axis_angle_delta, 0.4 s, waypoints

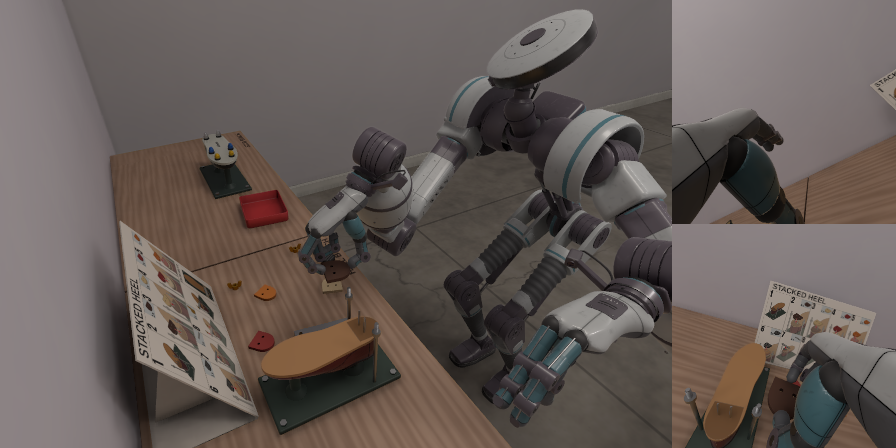R 799 144 205, 6 26 -96, 98 -20 1, 29, tips 24 24 135, 24 92 136, 9 56 78. L 743 562 280, 61 10 -78, -78 -11 -62, 119, tips 21 14 152, 30 -130 154, 6 -130 154. Base. Camera 1097 730 761, -38 -74 -56, -88 47 -3

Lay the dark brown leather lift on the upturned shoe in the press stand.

right position: -1.5 9.0 -0.9; rotation: 0.07 0.01 1.00 9.2; gripper: 1.4; thumb: 0.0 0.9 -0.3; index: 0.1 -0.8 -0.2; middle: 0.0 0.0 0.0
left position: 0.0 0.0 0.0; rotation: -0.68 0.04 -0.73 0.1; thumb: 0.0 0.0 0.0; index: 0.0 0.0 0.0; middle: 0.0 0.0 0.0
base: 0.0 0.0 0.0
